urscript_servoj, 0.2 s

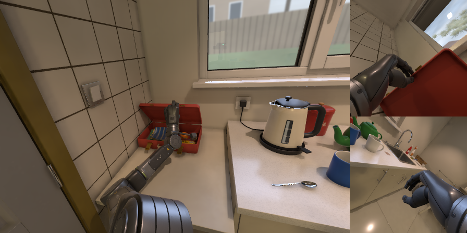R joints 94 40 -82 131 33 -89 83, 484 -80 1023, 42 5 -91, 90 10 43, 20, tips 15 29 124, 23 64 125, 6 65 125, -10 40 66, -21 39 60. L joints -29 45 56 90 -88 -45 124, 220 834 1091, 29 95 8, 2 7 -100, 3, tips 15 -36 125, 23 -54 125, 7 -54 125, -10 -43 56, -22 -42 51. Torso joints 244. Base. Head 76 23. Camera 56 93 1367, 19 89 -41, 97 -24 -8
servoj([1.6465, 0.6981, -1.4299, 2.2908, 0.5769, -1.5447, 1.4429]) # right
rq_move(201) # right
set_thumb([0.015, 0.029, 0.124]) # right
set_index([0.023, 0.064, 0.125]) # right
set_middle([0.006, 0.065, 0.125]) # right
set_ring([-0.010, 0.040, 0.066]) # right
set_little([-0.021, 0.039, 0.060]) # right
servoj([-0.5107, 0.7855, 0.9817, 1.5707, -1.5283, -0.7773, 2.1674]) # left
rq_move(246) # left
set_thumb([0.015, -0.036, 0.125]) # left
set_index([0.023, -0.054, 0.125]) # left
set_middle([0.007, -0.054, 0.125]) # left
set_ring([-0.010, -0.043, 0.056]) # left
set_little([-0.022, -0.042, 0.051]) # left
set_torso([0.244])
set_base([0.000, 0.000, 0.0000])
set_head([1.3305, 0.4009])

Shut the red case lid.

servoj([1.6463, 0.6991, -1.4297, 2.2910, 0.5768, -1.5438, 1.4427]) # right
set_middle([0.006, 0.064, 0.125]) # right
set_little([-0.021, 0.040, 0.060]) # right
servoj([-0.5193, 0.7654, 0.9647, 1.5760, -1.5791, -0.8144, 2.2088]) # left
rq_move(255) # left
set_thumb([0.016, -0.054, 0.118]) # left
set_index([0.022, -0.050, 0.123]) # left
set_middle([0.007, -0.053, 0.124]) # left
set_little([-0.021, -0.041, 0.052]) # left
set_base([0.000, 0.000, -0.0003])
